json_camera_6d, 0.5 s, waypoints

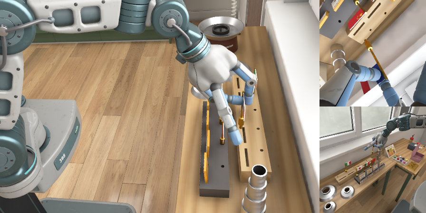R 178 -10 719, 62 63 48, 78 -38 -50, 0, tips 0 7 147, 124 0 137, 0 20 158, -126 0 136. Camera 729, -10 -76 -65
{"arm": {"position": [0.178, -0.010, 0.719], "rotation": [0.133, -0.679, 0.722, 0.776, -0.381, -0.502], "gripper": 0.000, "thumb": [0.000, 0.007, 0.147], "index": [0.124, 0.000, 0.137], "middle": [0.000, 0.020, 0.158], "ring": [-0.126, 0.000, 0.136]}}

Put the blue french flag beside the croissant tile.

{"arm": {"position": [0.144, 0.071, 0.761], "rotation": [0.135, -0.678, 0.722, 0.780, -0.377, -0.500], "gripper": 0.000, "thumb": [0.000, 0.008, 0.146], "index": [0.126, 0.000, 0.135], "middle": [0.000, 0.012, 0.155], "ring": [-0.126, 0.000, 0.136]}}
